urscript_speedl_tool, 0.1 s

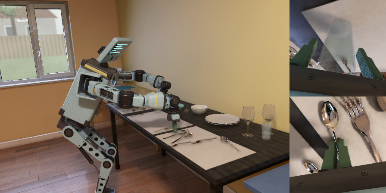R 165 549 1459, 2 100 1, 12 0 -99, 5. L 70 510 1959, -43 90 4, -8 0 -100, 79. Base. Camera 566, -1 21 98, 100 7 0

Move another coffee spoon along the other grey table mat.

speedl(in_tool([0.001, 0.000, -0.054, 0.00, 0.00, 0.00]), a=5) # right
rq_move(255) # right
speedl(in_tool([-0.041, 0.000, -0.086, 0.00, 0.00, 0.00]), a=5) # left
rq_move(73) # left
set_base([0.000, 0.000, 0.00])
